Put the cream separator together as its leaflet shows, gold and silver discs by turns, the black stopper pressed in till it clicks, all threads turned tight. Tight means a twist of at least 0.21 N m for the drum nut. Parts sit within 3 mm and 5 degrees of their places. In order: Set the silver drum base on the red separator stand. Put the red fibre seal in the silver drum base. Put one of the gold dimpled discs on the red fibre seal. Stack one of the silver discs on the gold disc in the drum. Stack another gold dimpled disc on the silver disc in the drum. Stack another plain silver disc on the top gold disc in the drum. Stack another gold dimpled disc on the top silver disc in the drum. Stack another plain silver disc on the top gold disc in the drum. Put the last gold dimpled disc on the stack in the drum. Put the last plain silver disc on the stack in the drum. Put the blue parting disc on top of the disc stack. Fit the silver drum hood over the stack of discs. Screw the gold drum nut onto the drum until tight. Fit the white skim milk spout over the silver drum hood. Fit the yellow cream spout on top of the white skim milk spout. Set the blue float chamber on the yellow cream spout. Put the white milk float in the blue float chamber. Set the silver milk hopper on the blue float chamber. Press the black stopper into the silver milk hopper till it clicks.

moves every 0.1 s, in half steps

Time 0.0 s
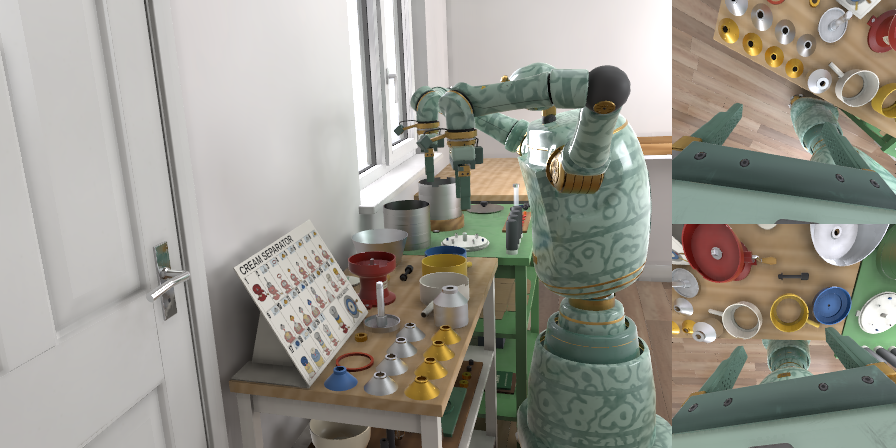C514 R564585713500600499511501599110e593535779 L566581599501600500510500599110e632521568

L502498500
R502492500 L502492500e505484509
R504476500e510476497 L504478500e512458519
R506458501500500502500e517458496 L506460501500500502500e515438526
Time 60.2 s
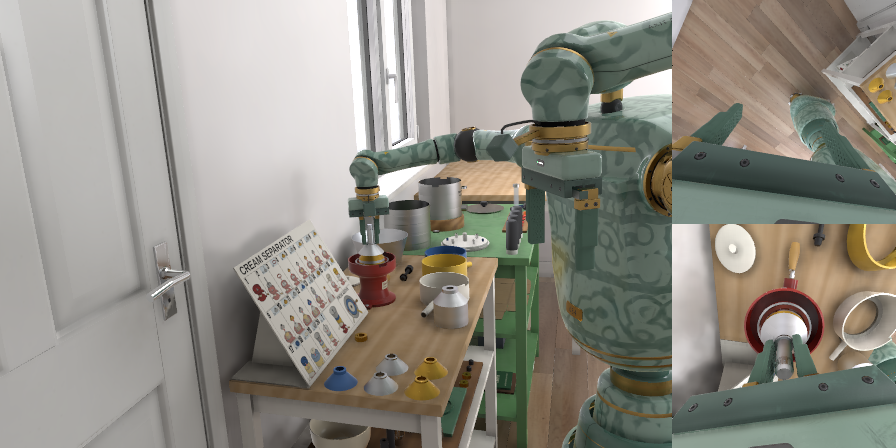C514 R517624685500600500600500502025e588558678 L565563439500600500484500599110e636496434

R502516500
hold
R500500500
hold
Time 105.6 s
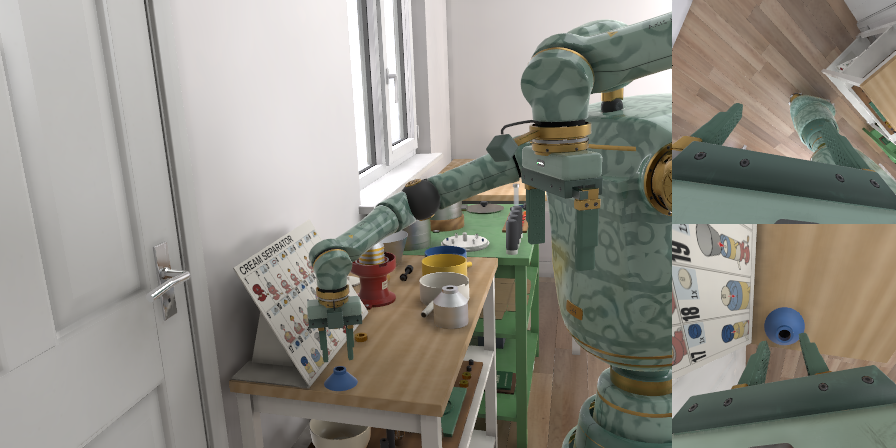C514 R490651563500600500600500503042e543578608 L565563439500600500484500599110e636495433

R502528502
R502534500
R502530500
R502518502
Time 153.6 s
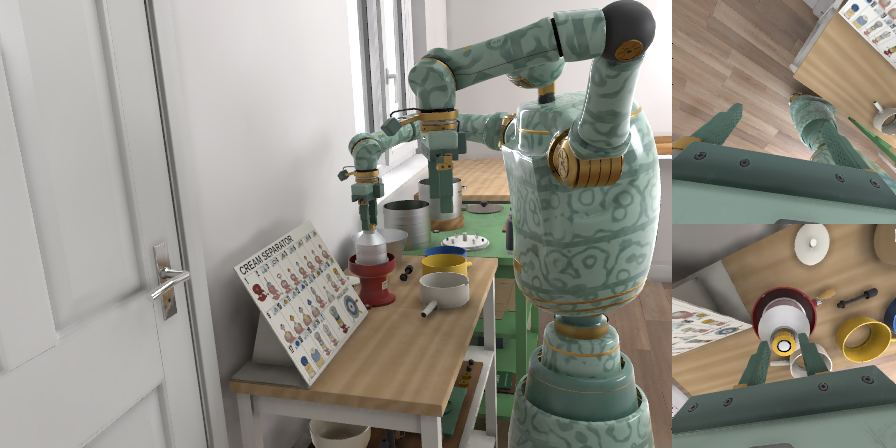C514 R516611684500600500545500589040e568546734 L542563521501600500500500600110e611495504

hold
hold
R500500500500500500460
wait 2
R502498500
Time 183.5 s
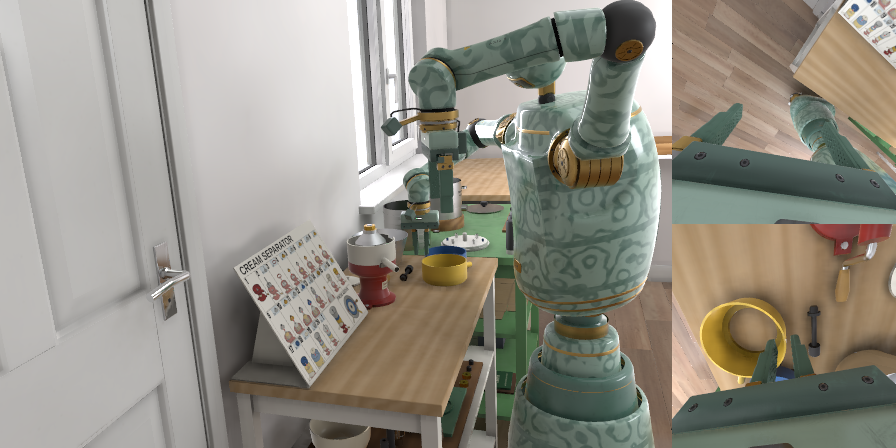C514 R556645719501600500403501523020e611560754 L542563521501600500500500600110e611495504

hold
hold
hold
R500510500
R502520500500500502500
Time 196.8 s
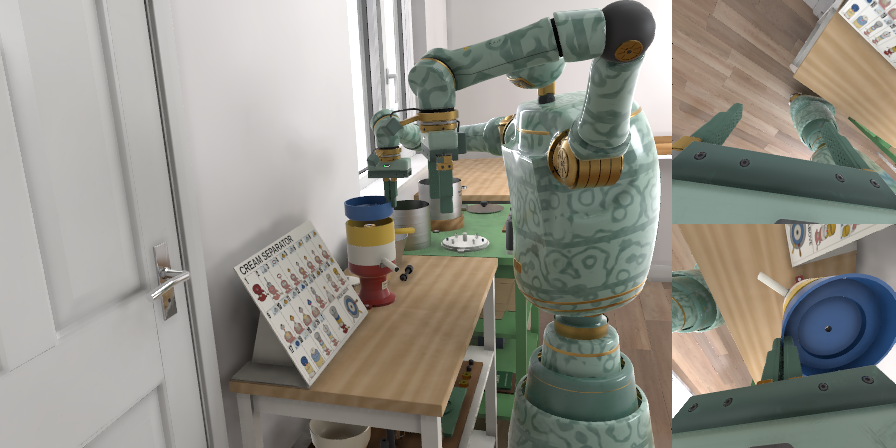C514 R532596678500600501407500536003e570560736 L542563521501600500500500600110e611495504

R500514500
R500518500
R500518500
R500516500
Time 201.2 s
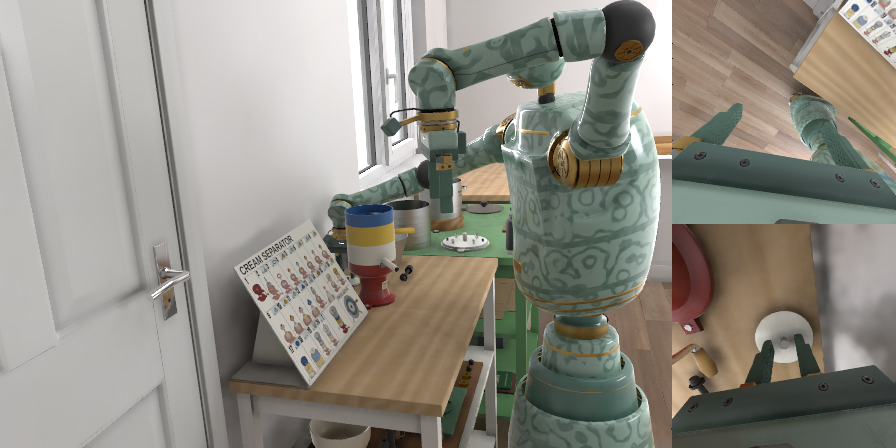C514 R498660723500600500407500536030e567584725 L542563521501600500500500600110e611495504

hold
R502502500
hold
hold
hold
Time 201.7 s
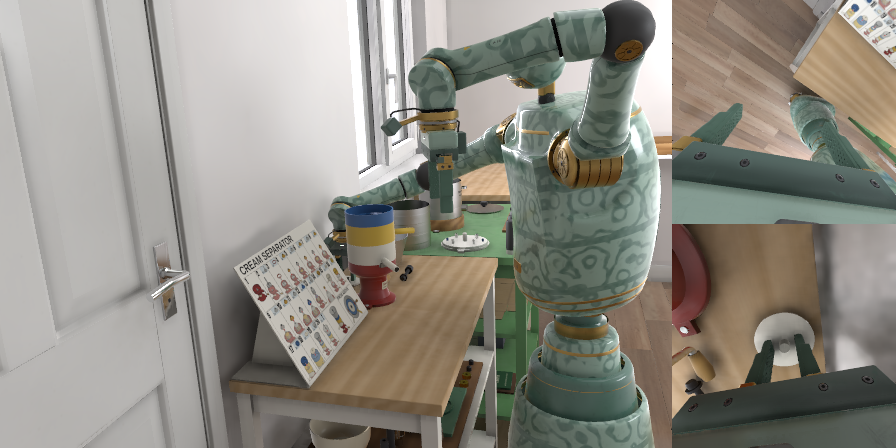C514 R498662723500600500407500536030e567585724 L542563521501600500500500600110e611495504

R500500500500500500470
hold
hold
hold
R500490500
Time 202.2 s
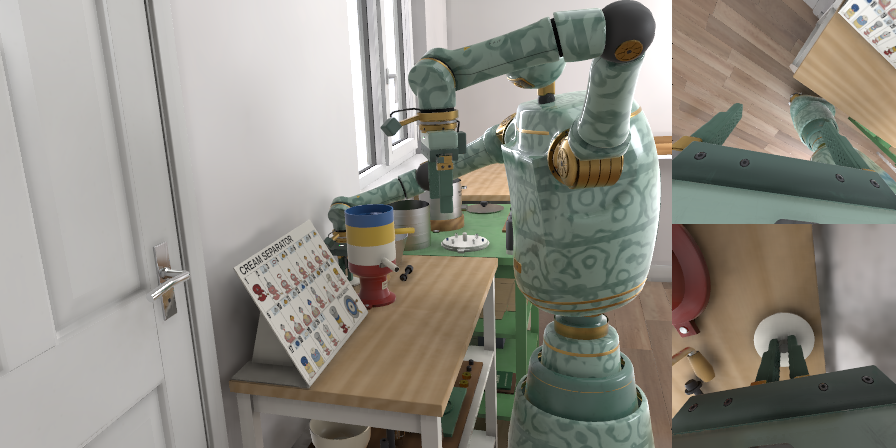C514 R498662723500600500407500536012e567585724 L542563521501600500500500600110e611495504

R502478500
R502454498
R502426496
R505406492
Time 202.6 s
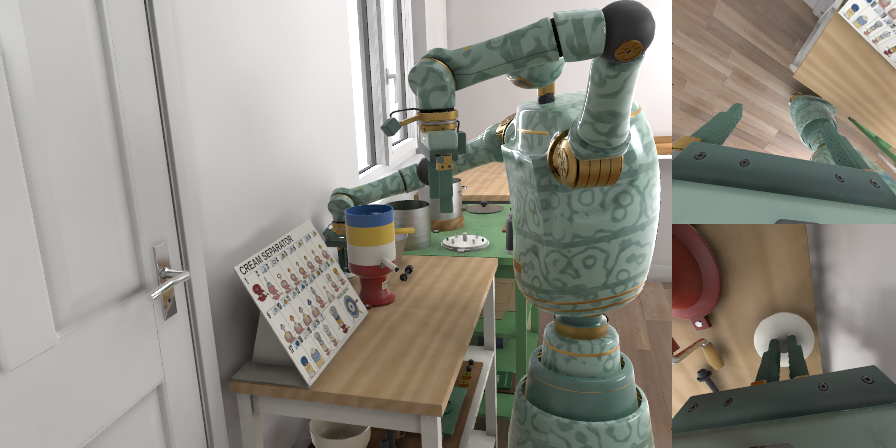C514 R498653723499600500407499536012e569581728 L542563521501600500500500600110e611495504

R509398487
R510394483
R510392481
R510392479
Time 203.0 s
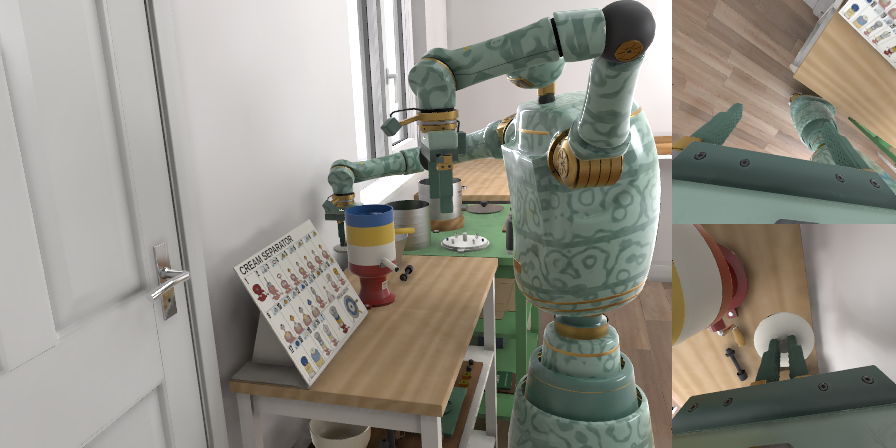C514 R500631719499600500407499536012e571571734 L542563521501600500500500600110e611495504

R510392479
R510392481
R510392481
R512392477
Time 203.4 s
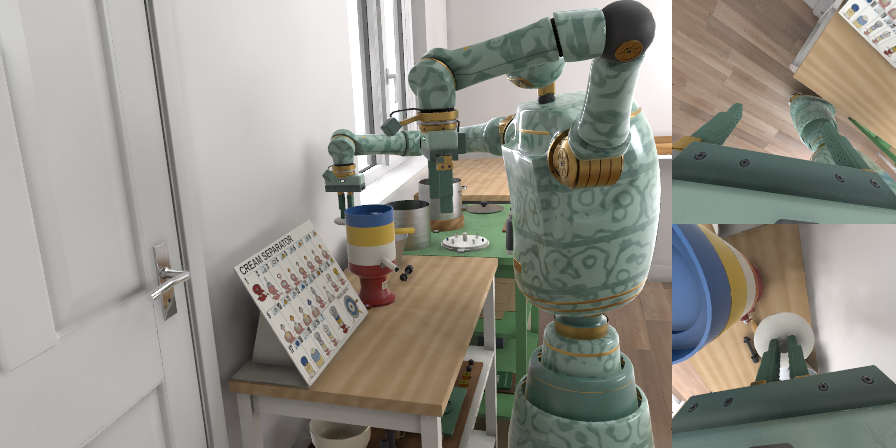C514 R502608715499600500407499536012e571561737 L542563521501600500500500600110e611495504

R515394473
R520410458
R531434433
R541466414
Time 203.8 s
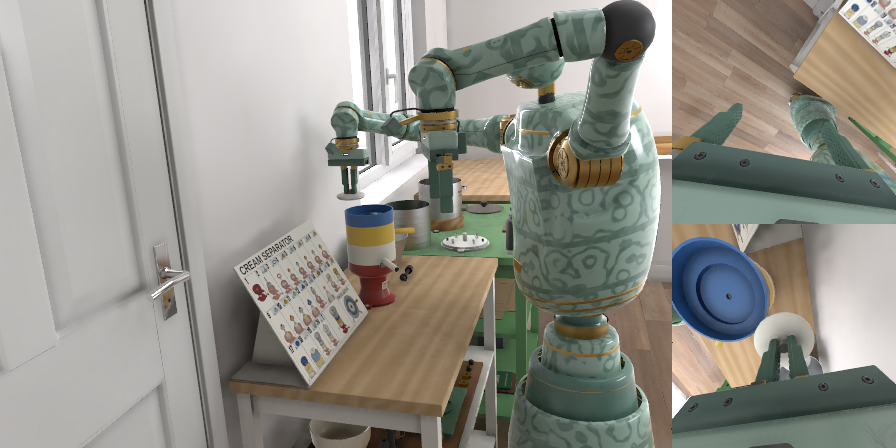C514 R506590706499600500407499536012e570552736 L542563521501600500500500600110e611495504

R546496406
R543516410
R538528422
R528532445
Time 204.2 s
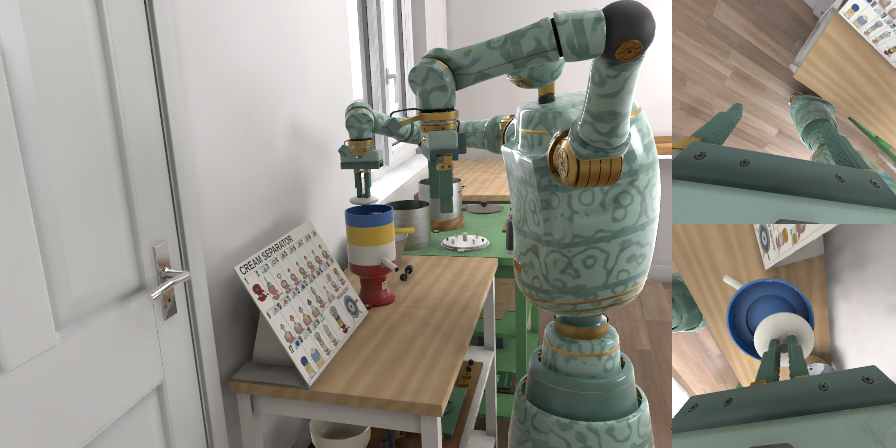C514 R515592687499600500407499536012e567555734 L542563521501600500500500600110e611495504

R513532473500500500500
R505524492
R502512498
hold
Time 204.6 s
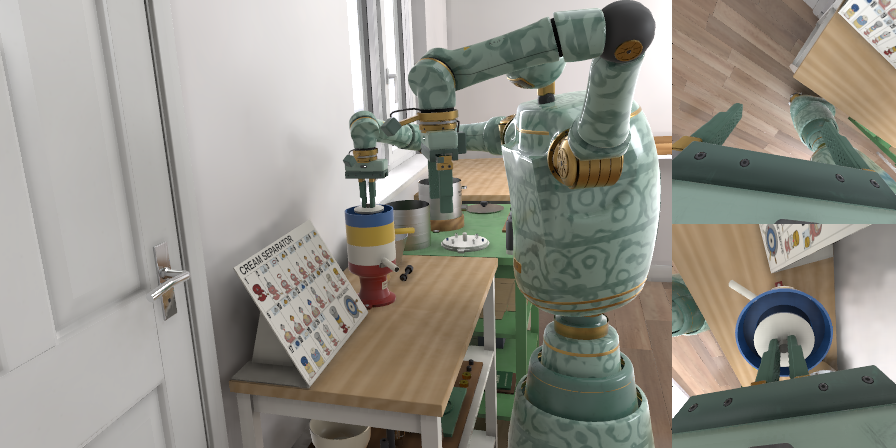C514 R517597684499600500407499536012e567559733 L542563521501600500500500600110e611495504

hold
R500508500
R498518500
R498522498
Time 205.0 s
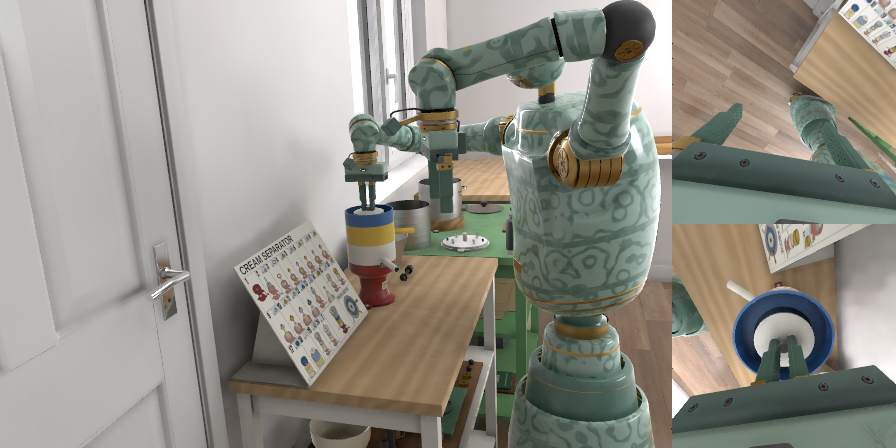C514 R516600684499600500407499536012e567560733 L542563521501600500500500600110e611495504

R500522498
R502520500
R502516500
R502510500
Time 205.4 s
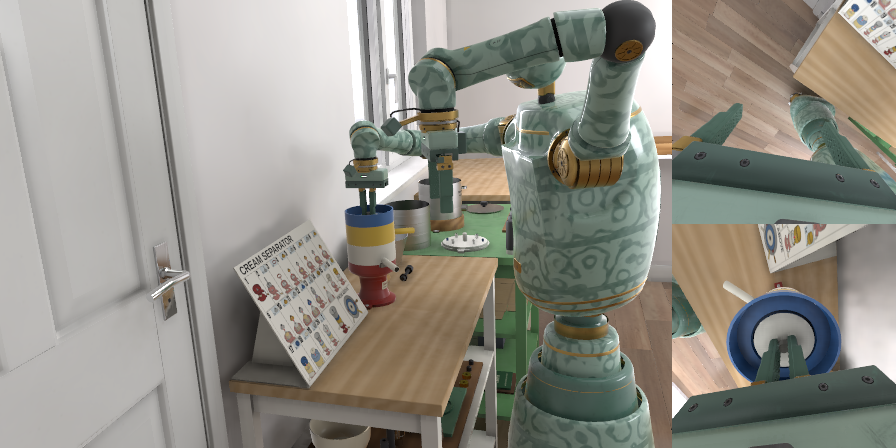C514 R516603684499600500407499536012e567562733 L542563521501600500500500600110e611495504

hold
R500500500
hold
R500500500500500500518
hold
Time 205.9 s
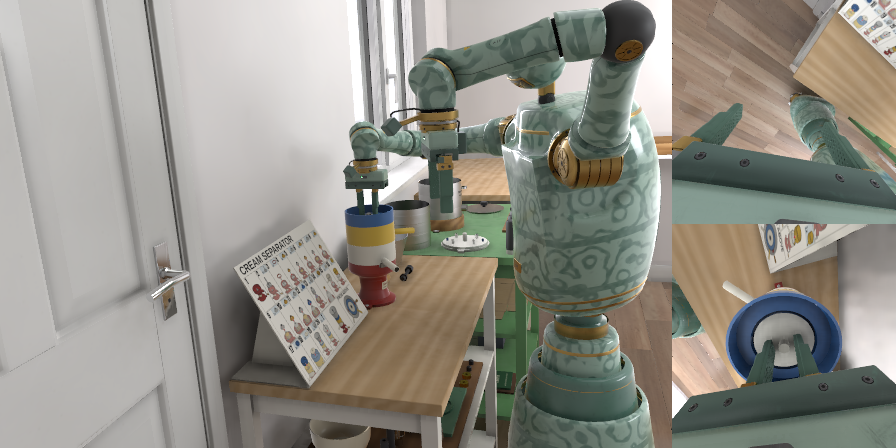C514 R516604684500600500407500536030e567563733 L542563521501600500500500600110e611495504

hold
hold
R502496500
R502484500
R502470504
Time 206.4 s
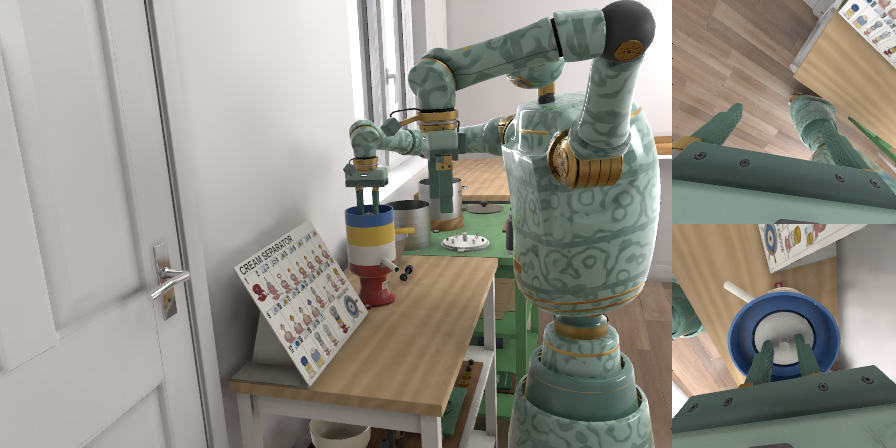C514 R516602684499600500407499536030e567562733 L542563521501600500500500600110e611495504

R502452520
R506444541
R511464569
R514492594500500500514
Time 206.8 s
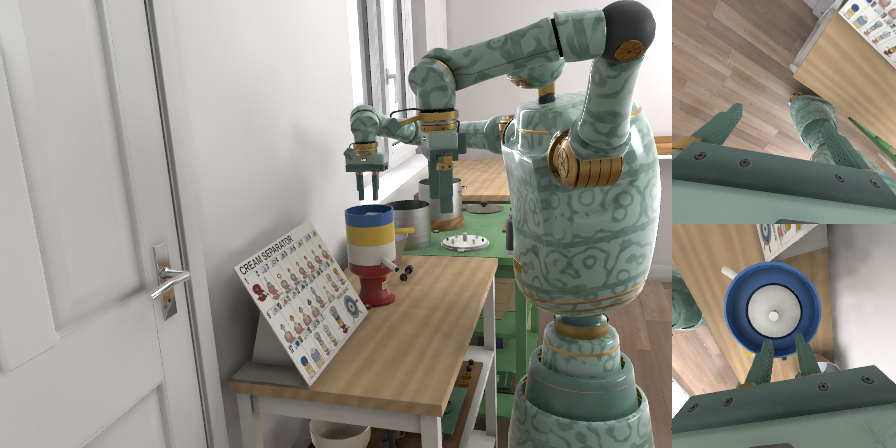C514 R517593692499600500407499536030e571556737 L542563521501600500500500600110e611495504

R513518604
R514532602
R514542596
R512550594500500498500
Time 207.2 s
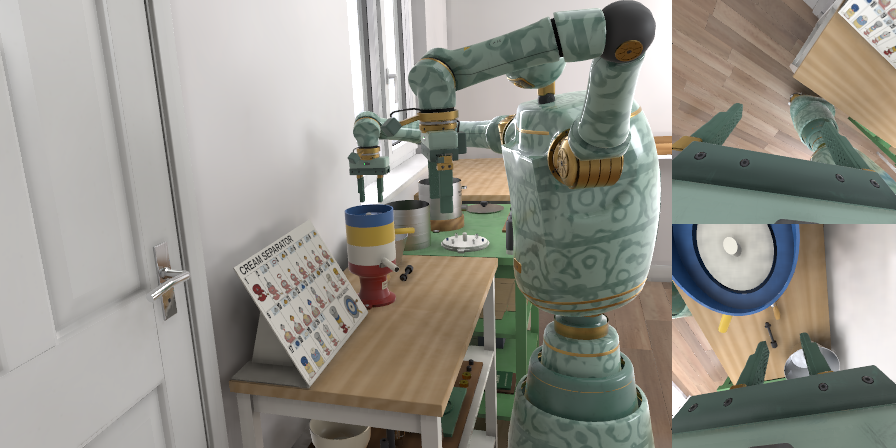C514 R521601716499600500407500536044e584557746 L542563521501600501500499600110e611495504

R513556592
R513558592
R513558592
R513556590
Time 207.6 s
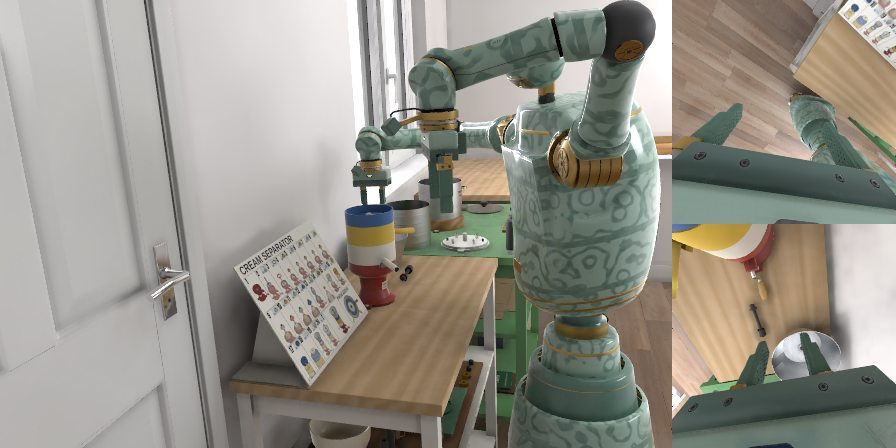C514 R523612734500600499407501536044e593560750 L542563521500600500500500600110e611495504

R513558590
R513558590
R511558590
R511556588
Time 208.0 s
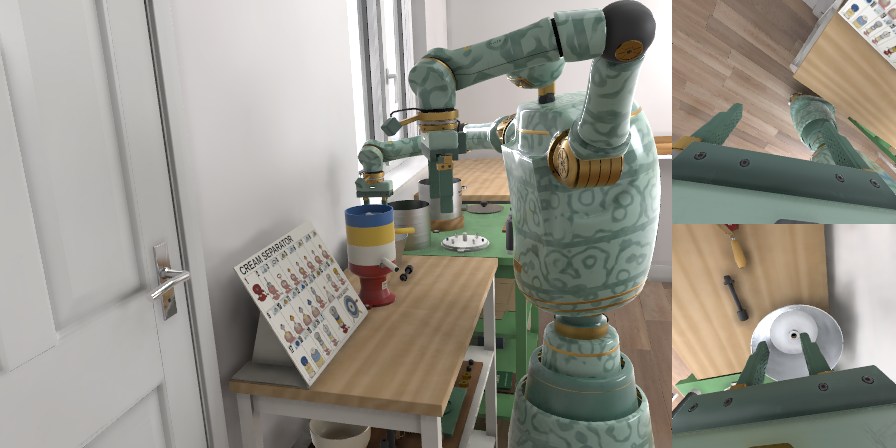C514 R526626756501600499407501536044e597562751 L542563521500600500500500600110e611495504

R512554582
R509550571
R504542543
R500532516
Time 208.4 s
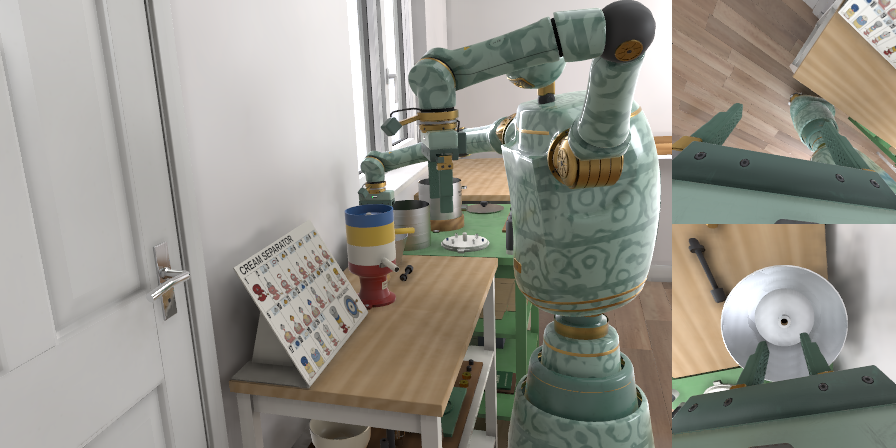C514 R528635768500600499407501536044e596565750 L542563521500600500500500600110e611495504

R500518502
hold
hold
hold
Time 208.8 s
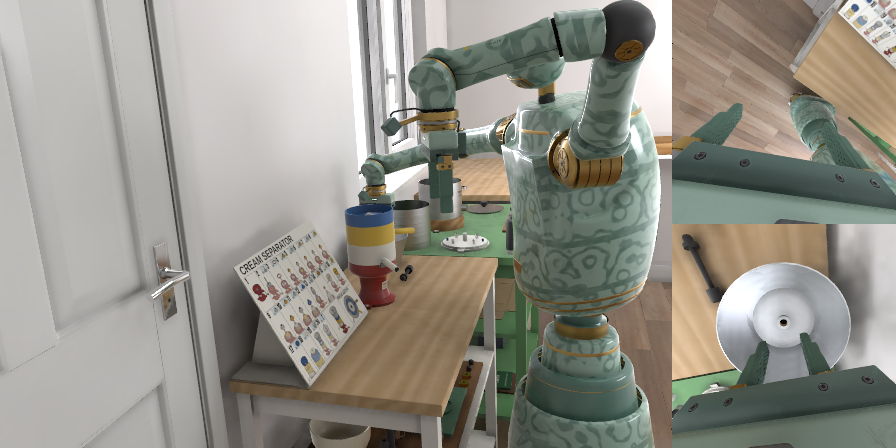C514 R528638768500600500407500536044e596566750 L542563521501600500500500600110e611495504

R500514500
R502532498
R502558498
R502576500
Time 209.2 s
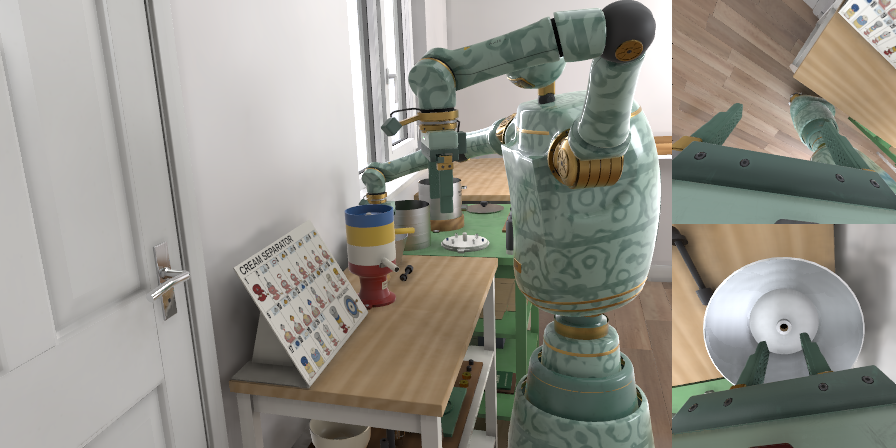C514 R528645768500600500407500536044e594569749 L542563521501600500500500600110e611495504

R500576498
R500564498500500502500
R502550500
R502536500
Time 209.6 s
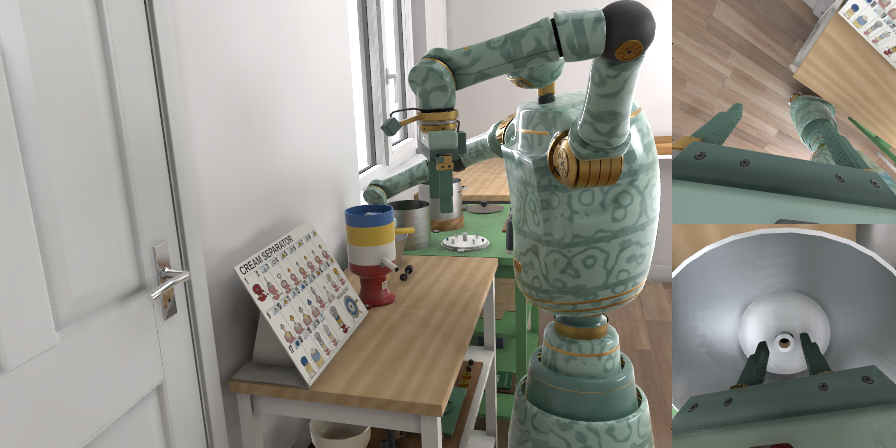C514 R528660768500600500407500536044e591576746 L542563521501600500500500600110e611495504

R500518500
R500504500
hold
hold
hold
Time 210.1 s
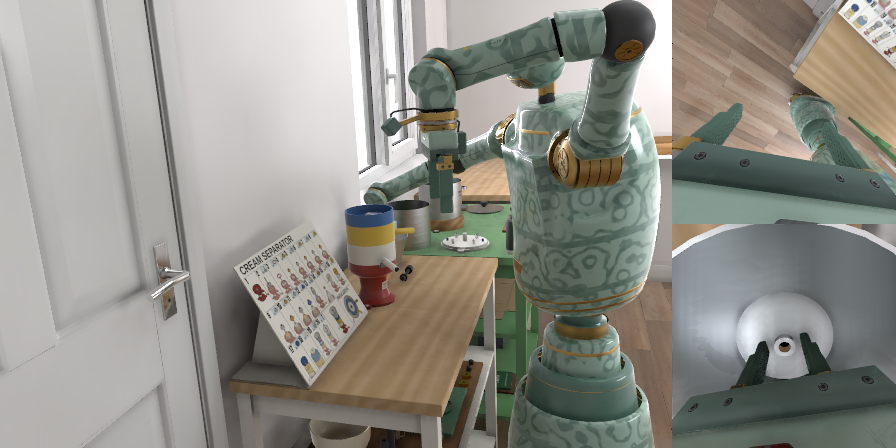C514 R528661768500600500407500536044e590577745 L542563521501600500500500600110e611495504

R500500500500500500460
R500500500500500500460
R500498500500500500461
hold
R500492500
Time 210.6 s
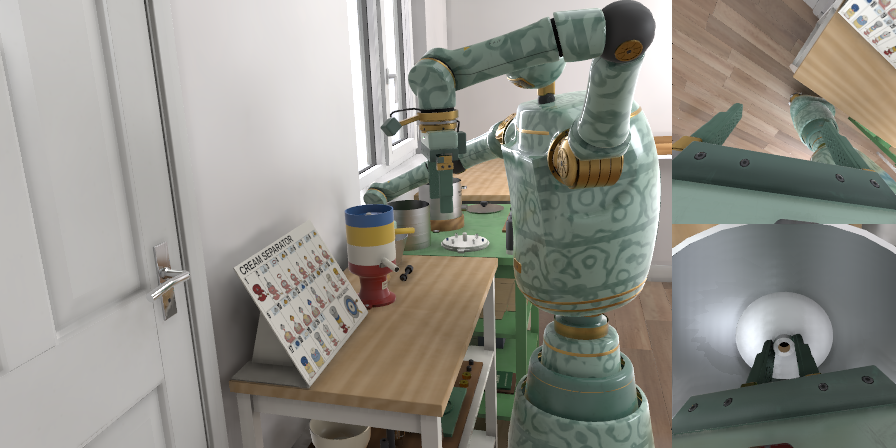C514 R528662768500600500407500536027e590577745 L542563521501600500500500600110e611495504

R500478498
R499456486
R497432470
R497416453
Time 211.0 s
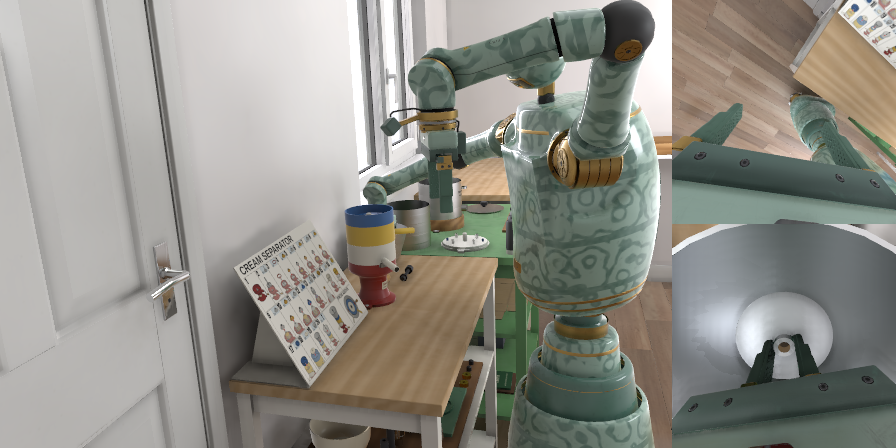C514 R527654765500600500407500536028e593573747 L542563521501600500500500600110e611495504

R494408445
R494408443
R494406441
R494406441
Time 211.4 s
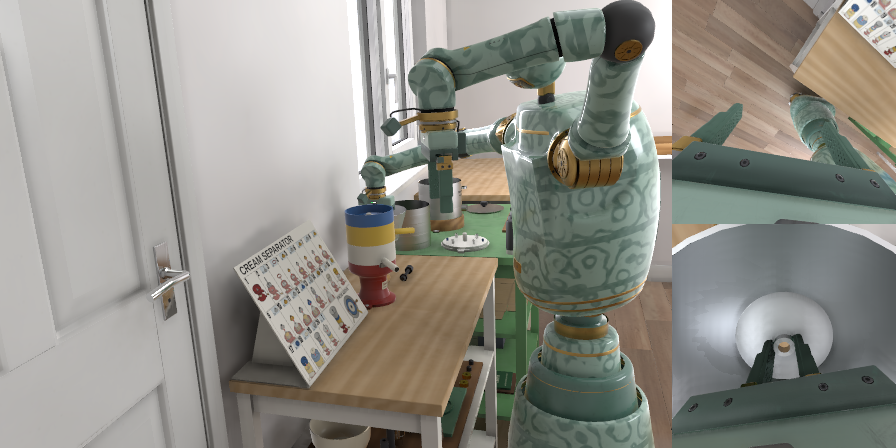C514 R526635753499600500407499536028e597565750 L542563521501600500500500600110e611495504

R492406441
R492406441
R492406441
R492406441
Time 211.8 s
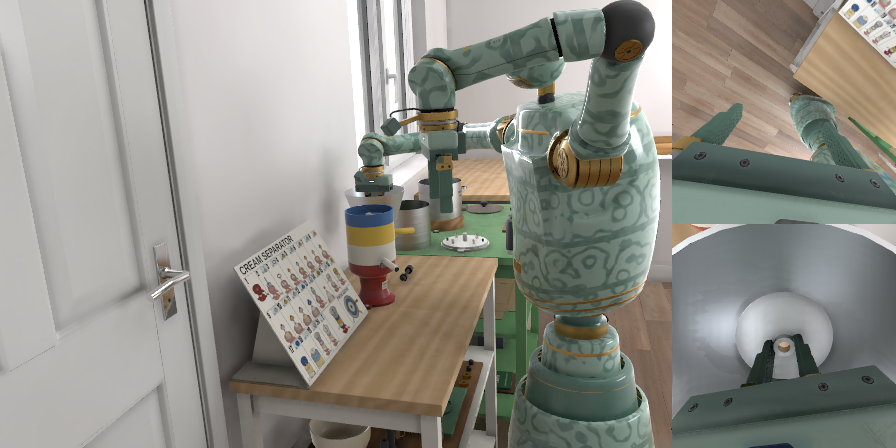C514 R524615741499600500407500536028e596561751 L542563521501600500500500600110e611495504

R492406441
R492408439
R491414433
R490424423500498500500
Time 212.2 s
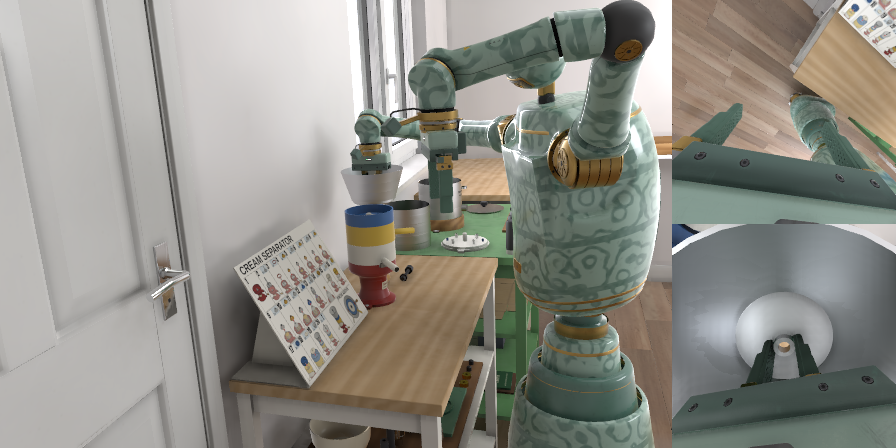C514 R522597728500600500407500536028e590557749 L542563521501600500500500600110e611495504

R489440410e450476477
R488460400
R487476396500500500500
R487486394
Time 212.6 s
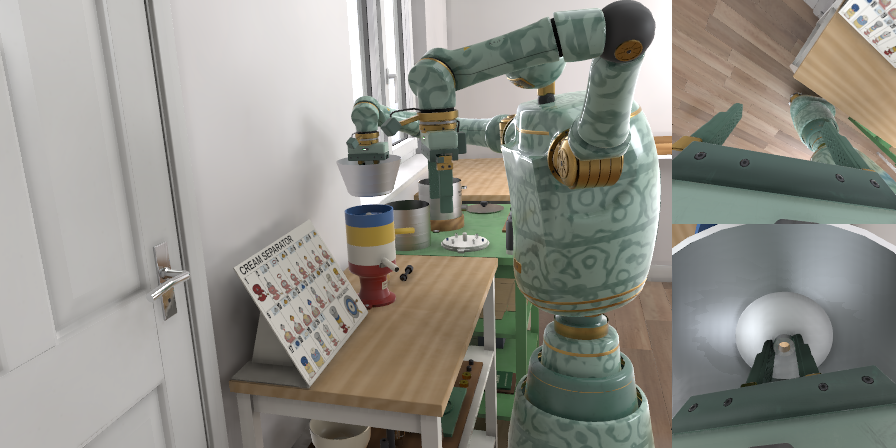C514 R520588707500600500407500536028e579554743 L542563521501600500500500600110e611495504

R489490394
R490494404e448494458
R490496421e458492463
R494504445e471500473
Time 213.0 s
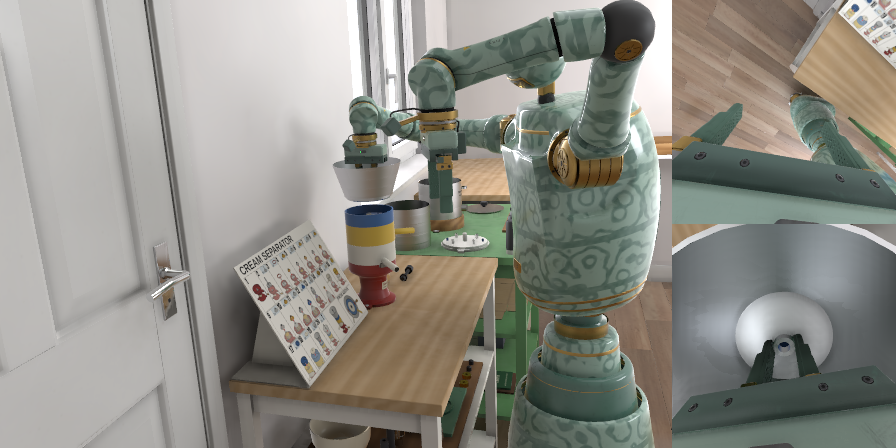C514 R517587689500600500407500536028e568553734 L542563521501600500500500600110e611495504

R499516474
R501516494
R502508500
hold
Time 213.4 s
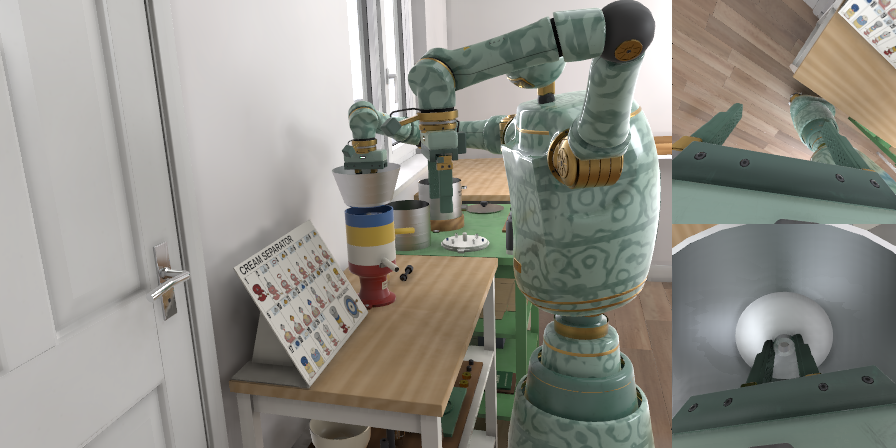C514 R516590684500600500407500535028e566555733 L542563521501600500500500600110e611495504

hold
hold
R500506500
R500514500
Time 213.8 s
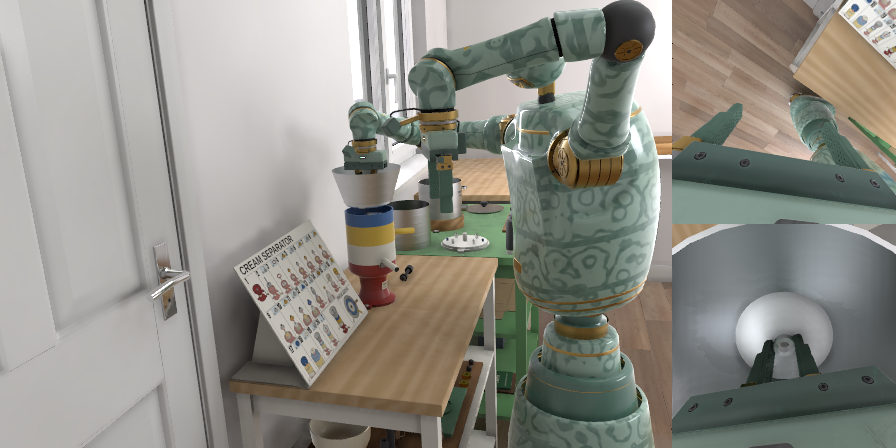C514 R516591684499600500406500535028e566555733 L542563521501600500500500600110e611495504

R500520500
R502518500
R502516500
R502512500
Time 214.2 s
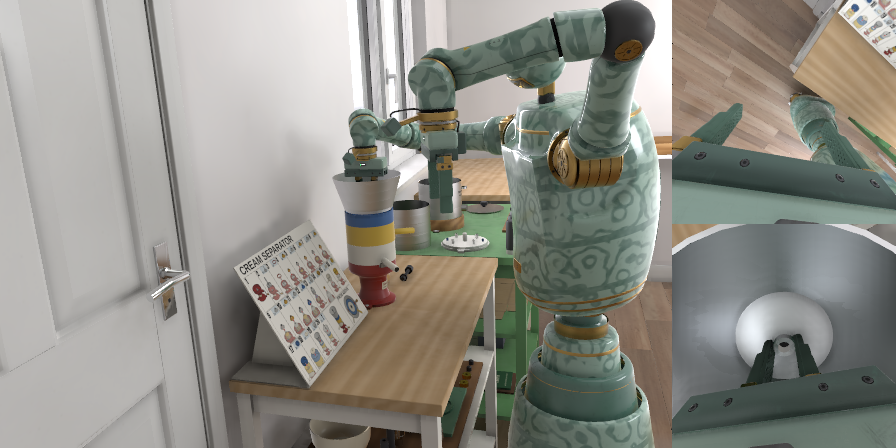C514 R516596684500600500406500535028e566558733 L542563521501600500500500600110e611495504

R500506500
hold
hold
hold
R502498498500500500516
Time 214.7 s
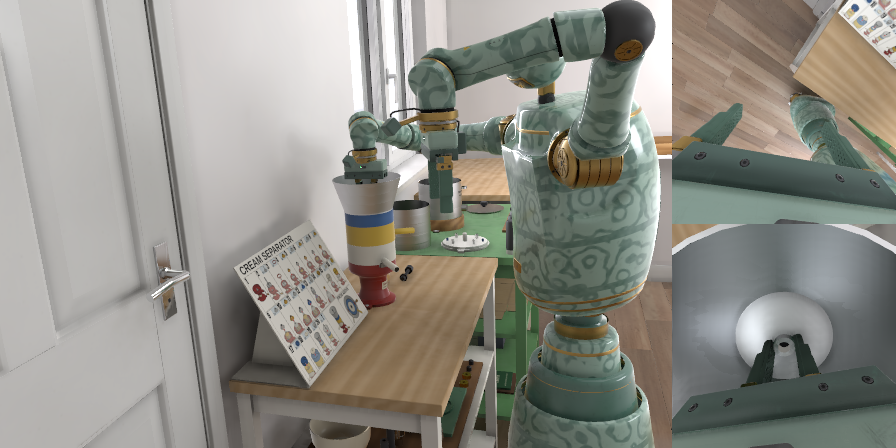C514 R516597684500600500406500535028e566559733 L542563521501600500500500600110e611495504

hold
hold
hold
R502494502
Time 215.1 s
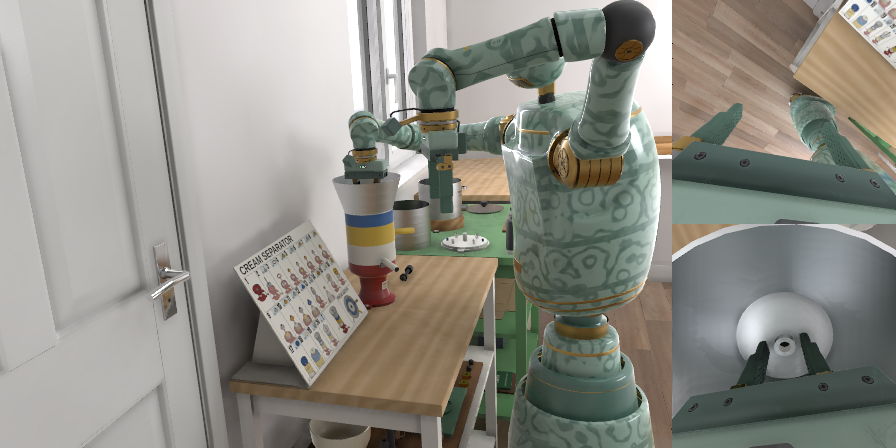C514 R516597684500600500406500535044e566558733 L542563521501600500500500600110e611495504

R502478502
R502454500
R500424498
R502406504
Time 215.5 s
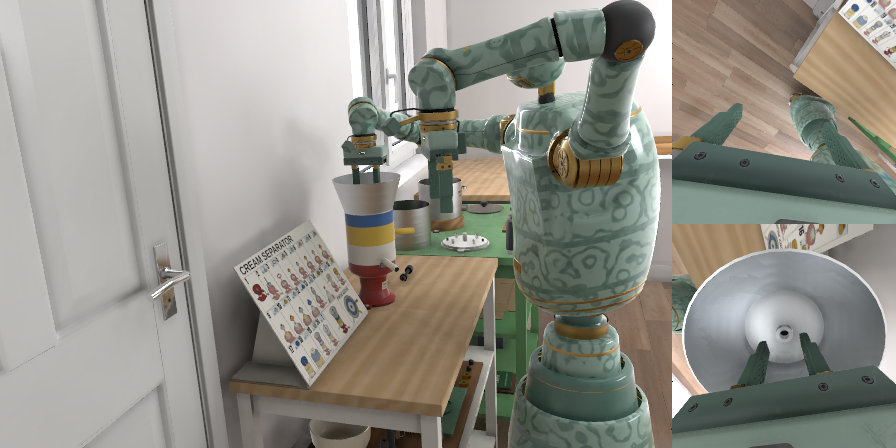C514 R516587684499600500406500535044e566553732 L542563521501600500500500600110e611495504

R507400513e508426501
R521418532496500502500
R536448558490500503500
R546478579483500504500
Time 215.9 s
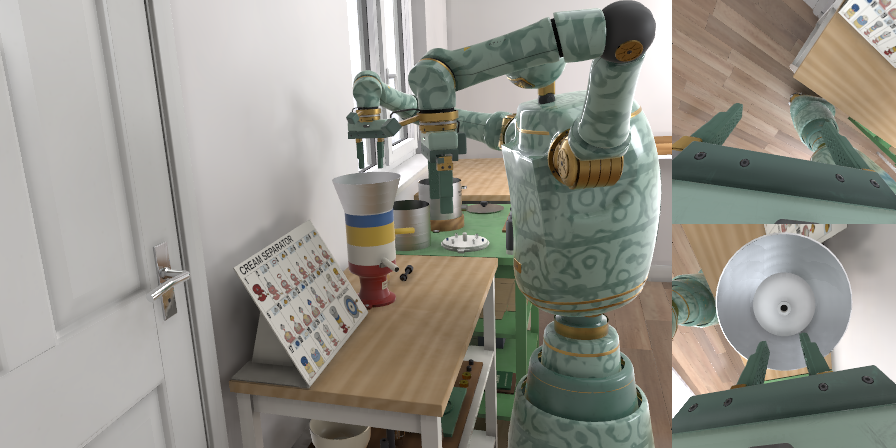C514 R520571690498600496406500535044e572543737 L542563521501600501500499600110e611495504

R549500588481500506500
R546508581483500506500
R538508564490500503500
R527518547494498501500
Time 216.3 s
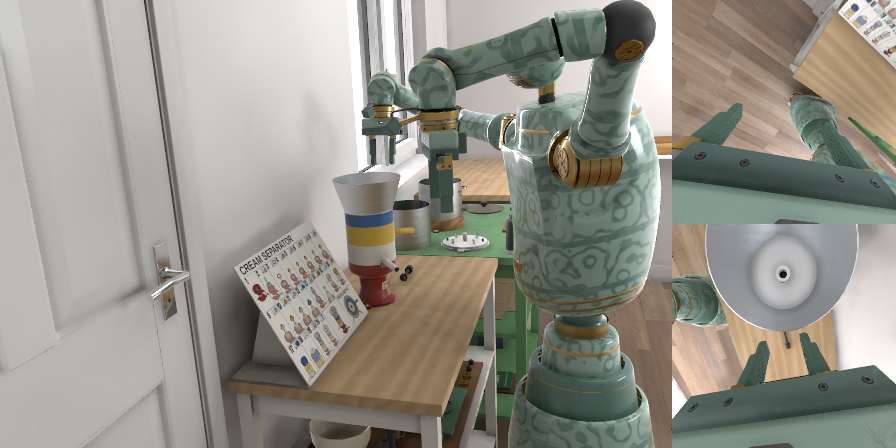C514 R530572708494598484406500535044e590548748 L542563521500600500500500600110e611495504

R519536532494498501500
R517560526490500503500
R519580530485500505500
R521594532483500506500
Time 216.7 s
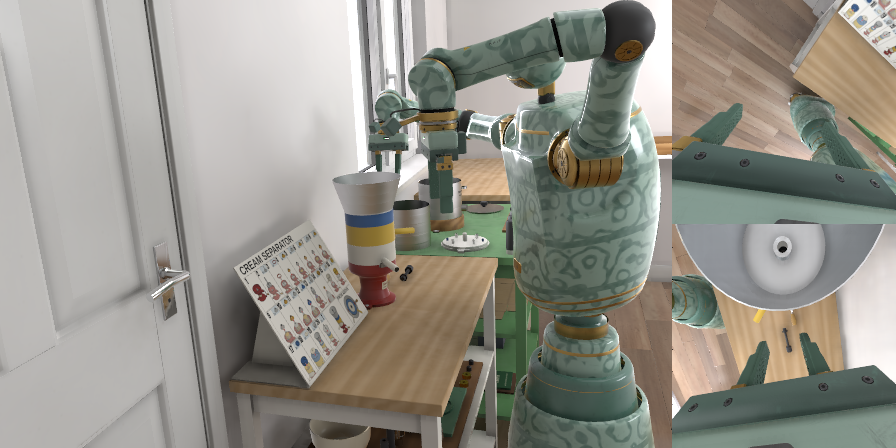C514 R534586715491597476406500534044e602552753 L542563521501600501500499600110e611495504

R521598534483500506500
R521598532483500506500
R521598532483500506500
R521598534483500506500
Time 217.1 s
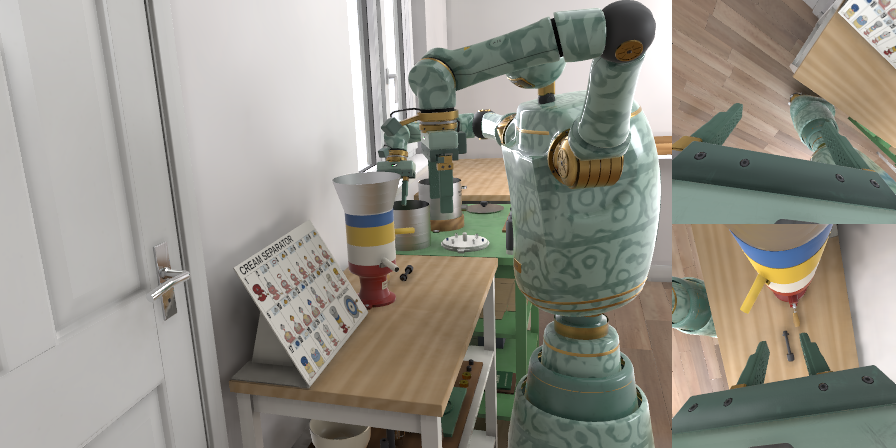C514 R538605721488593466406500534044e615553755 L542563521501600501500499600110e611495504

R520598536483500506500
R520598536485500507500
R521598534485500507500
R521598534485500505500
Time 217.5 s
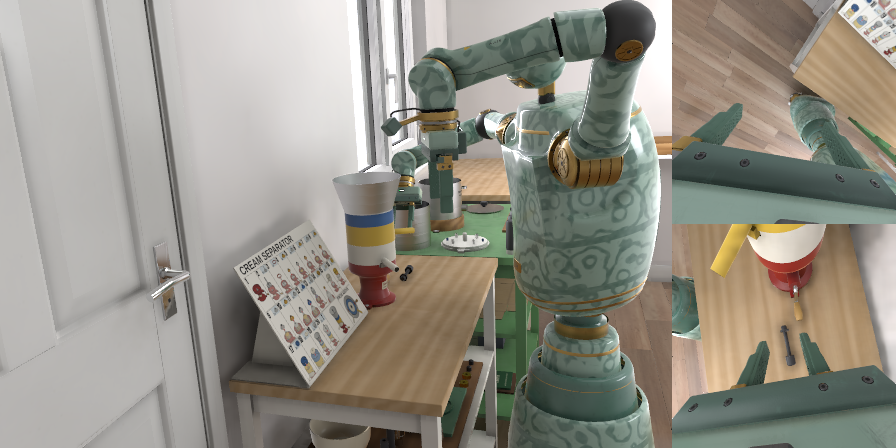C514 R543629729484587454406500534044e619554755 L542563521500600500500500600110e611495504

R521598534483500504500
R521598534485500507500
R519592532487500507500
R516576524489500505500
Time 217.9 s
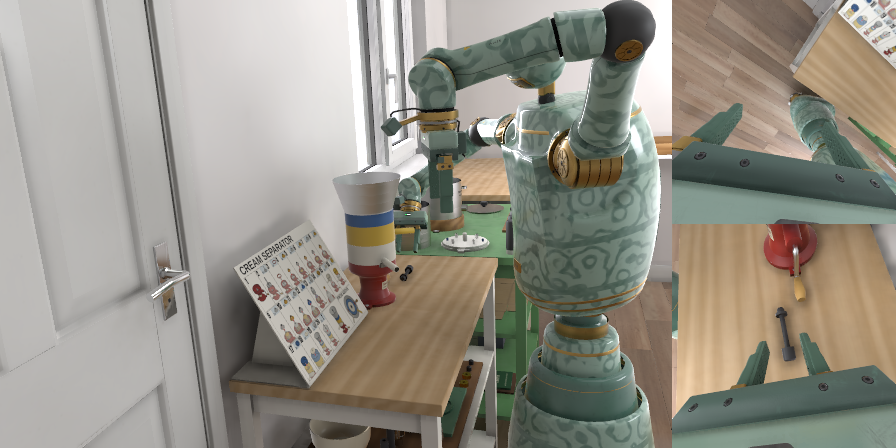C514 R547647736481581445406500533044e614559755 L542563521500600500500500600110e611495504

R509554511
R504530502
R502512500
hold
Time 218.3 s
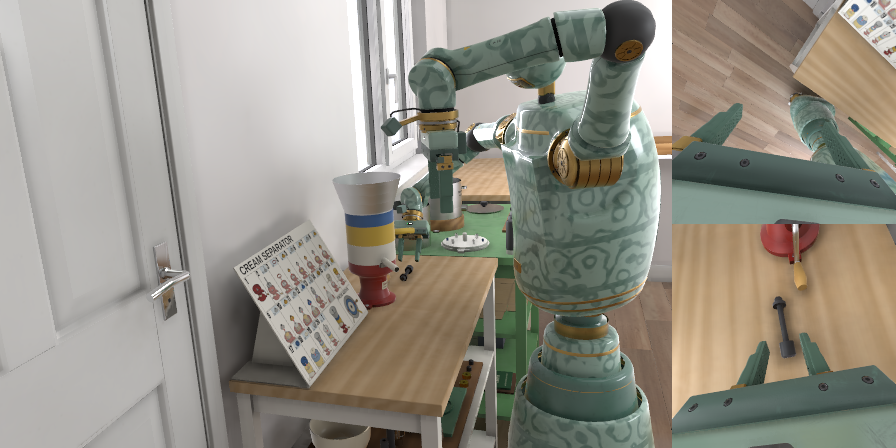C514 R548655737480580443406500533044e611563754 L542563521500600500500500600110e611495504

hold
hold
R500506500
R500516500
R500528500
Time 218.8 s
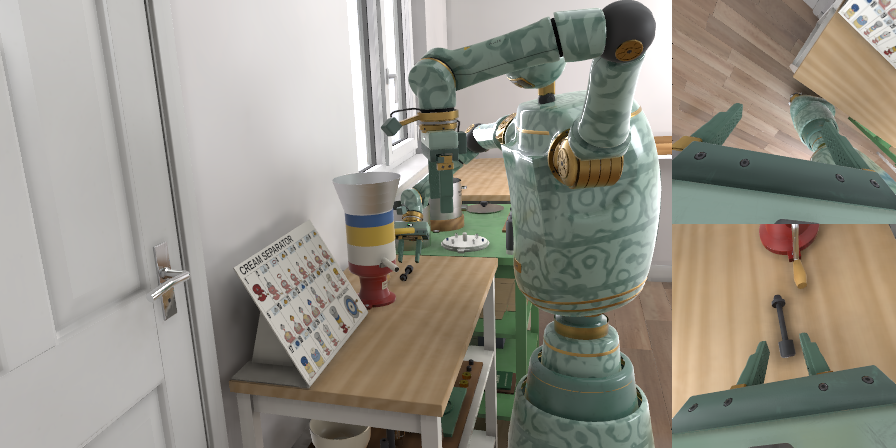C514 R548656737480580443406500533044e610564754 L542563521501600500500500600110e611495504

R498534498
R500530500
R500522500
hold
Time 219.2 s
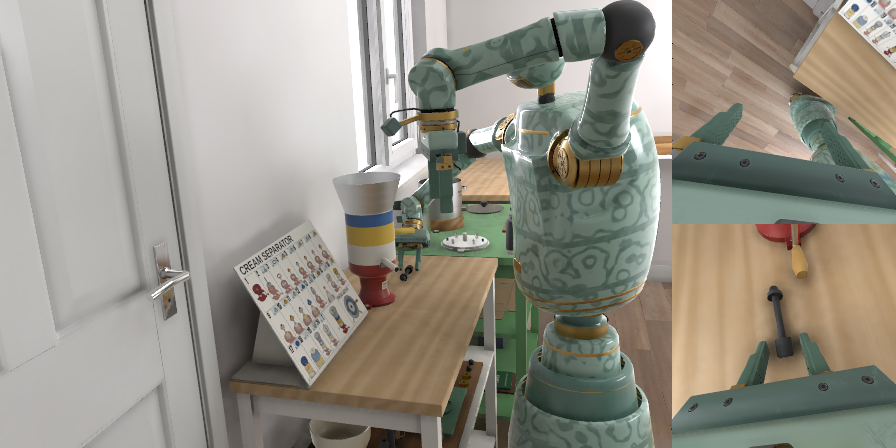C514 R547663737480580443406500533044e607568753 L542563521501600500500500600110e611495504

R500504500
hold
hold
R502498500500500500460
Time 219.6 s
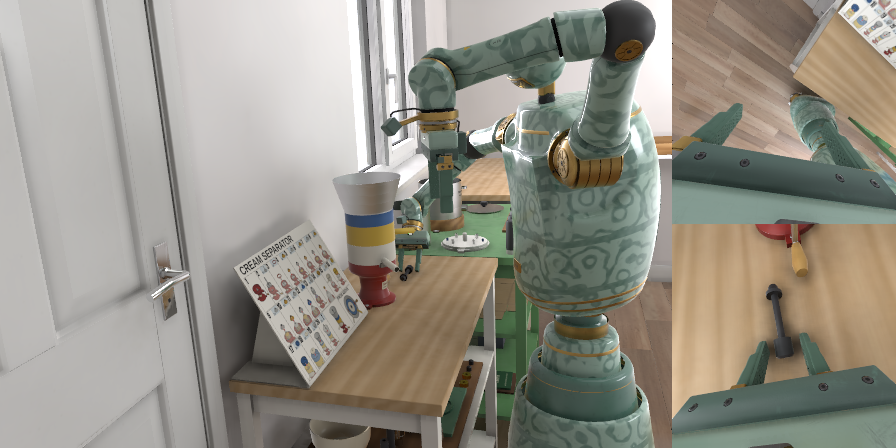C514 R547663737480580443406500533044e607568752 L542563521501600500500500600110e611495504

R502498500500500500460
R500498500500500500462
hold
R500496500
